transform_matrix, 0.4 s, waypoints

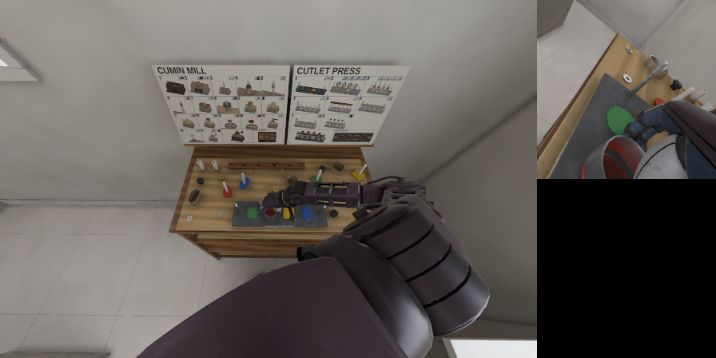R 355 -186 72, 0 0 -100, 68 74 0, 47, tips 13 9 104, 20 69 105, 5 69 105, -9 36 47, -19 35 43. Base. Head -30 57. Camera 111 -38 763, 47 -27 -84, -50 -87 0
matrix: -0.736 0.677 -0.002 0.355 0.677 0.736 0.000 -0.186 0.002 -0.001 -1.000 0.072; gripper: 0.047; thumb: 0.013 0.009 0.104; index: 0.020 0.069 0.105; middle: 0.005 0.069 0.105; ring: -0.009 0.036 0.047; little: -0.019 0.035 0.043
base: 0.000 0.000 0.000
head: -0.520 0.999

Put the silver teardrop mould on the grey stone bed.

matrix: -0.736 0.677 0.010 0.354 0.677 0.736 0.004 -0.185 -0.004 0.010 -1.000 0.058; gripper: 0.033; thumb: 0.014 0.028 0.102; index: 0.019 0.059 0.105; middle: 0.005 0.059 0.103; little: -0.018 0.035 0.043
